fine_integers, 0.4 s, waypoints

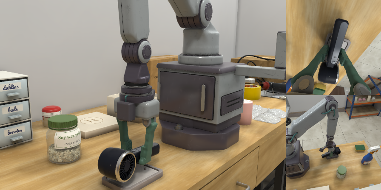R 301 32 48, 0 -1 -100, -11 99 -1, 28. Camera 749 442 304, -74 -64 -21, -66 75 0
30148,3209,4772,-1674,31335,-84,2800

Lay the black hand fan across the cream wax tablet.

29801,3157,4248,-1815,31320,-81,33
